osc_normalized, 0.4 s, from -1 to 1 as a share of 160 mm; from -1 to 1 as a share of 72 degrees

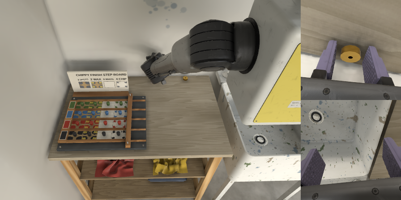R 222 -185 1028, -2 14 -99, -24 96 13, 94. L 596 334 839, 20 3 -98, -17 98 0, 44. Base. Camera -408 394 1743, 67 -2 -74, -2 -100 0

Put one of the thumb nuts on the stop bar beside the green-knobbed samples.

[0.000, 0.000, 0.000, 0.000, 0.000, 0.000, -1.00, 0.000, 0.000, 0.000, 0.000, 0.000, 0.000, 0.66, 0.000, 0.000, 0.000]
